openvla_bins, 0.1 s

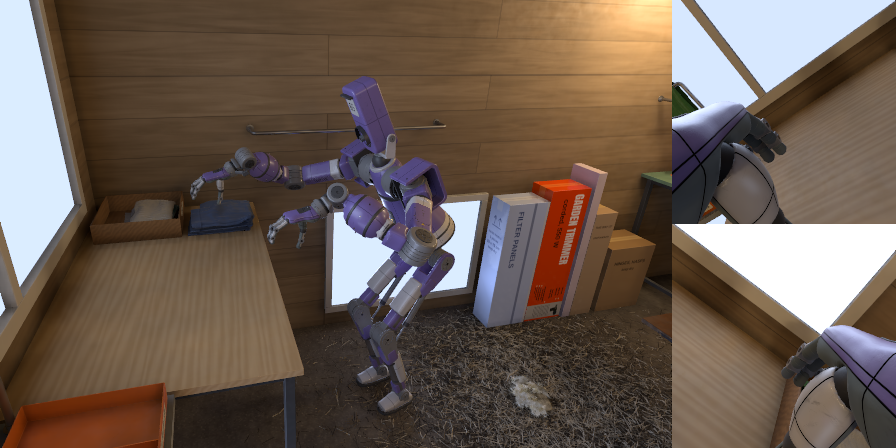R -510 -99 1794, -34 90 27, -88 -20 -44, 84, tips 15 -3 124, 21 96 126, 4 96 126, -12 96 122. L -161 55 1442, -38 89 26, 87 24 44, 83, tips 15 2 125, 21 -95 125, 4 -96 125, -13 -96 122. Base. Camera 837, 2 -92 -40

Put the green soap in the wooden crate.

done
